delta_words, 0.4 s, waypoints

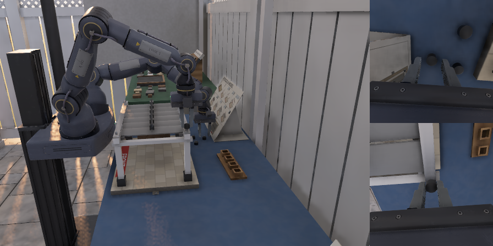R -1 389 1020, 0 100 0, 99 0 12, 21. L 92 617 1457, 0 100 0, -99 0 -11, 38. Base. Camera 1428, -1 35 94, 100 2 0

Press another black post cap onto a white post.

R left 2 down 15 close 21 L left 1 down 13 near 1 tipaway 0 close 38 B500500500
